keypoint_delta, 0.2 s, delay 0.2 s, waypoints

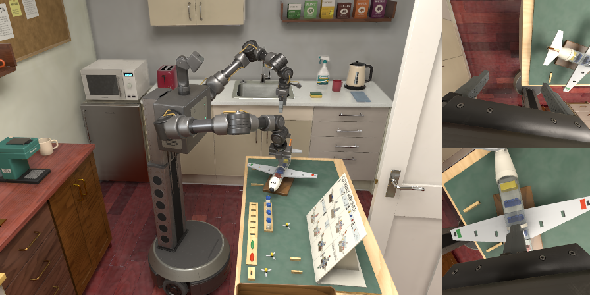R 297 936 1609, 13 94 31, 92 0 -38, 0. L 352 756 1964, 0 100 0, -33 0 -94, 110. Base. Camera 1080, -1 46 89, 100 2 0

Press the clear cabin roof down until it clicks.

R500513500498500498498500498 L500500500 B500500499
